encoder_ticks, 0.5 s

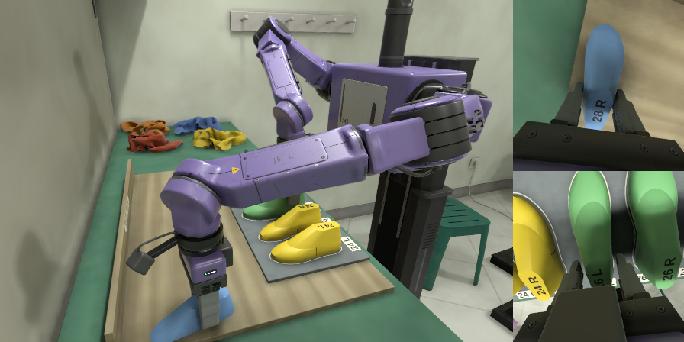R joints 124 -3 60 101 -38 -68 102, 371 83 886, 0 1 -100, 0 -100 -1, 52. L joints 98 39 63 58 -46 -90 -131, 634 347 850, 0 0 -100, 12 -99 0, 44. Torso joints 694. Base. Camera 676 737 1249, -29 -88 -38, -95 31 1
3458,2016,2733,3192,1620,1278,3212,52,3169,2488,2767,2706,1527,1022,556,44,694,0,0,2048

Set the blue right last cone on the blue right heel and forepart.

3496,2126,2777,3196,1688,1152,3131,52,3246,2508,2762,2806,1553,968,645,34,696,0,0,2048
